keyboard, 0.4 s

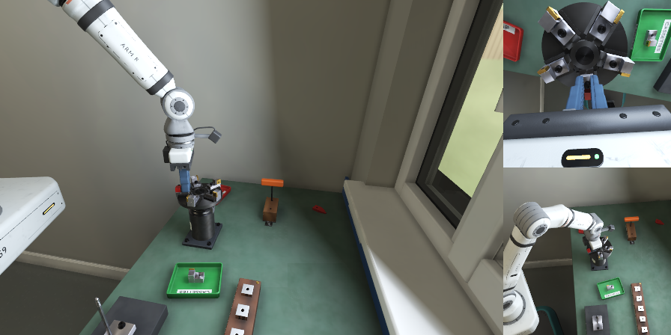R -173 338 579, -1 100 0, 13 0 -99, 9. Base. Camera 514, 1 43 90, 100 -2 0

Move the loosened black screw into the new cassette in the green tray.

> r4 x9
